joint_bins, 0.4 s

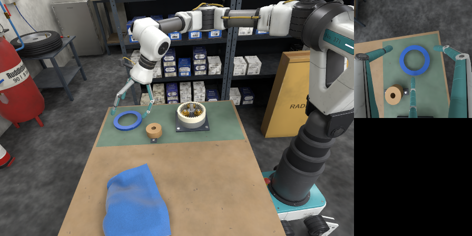R joints 89 45 -78 90 -117 74 -1, 731 -180 887, 51 2 -86, -58 -73 -36, 130, tips 0 -71 200, 62 36 199, -62 36 200. Torso joints 271. Base. Camera 579 491 1374, -5 -76 -65, -99 12 -6

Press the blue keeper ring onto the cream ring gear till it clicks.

132 96 128 58 164 160 85 190 128 128 128 128 128 128 128 128 128 128 128 128 128
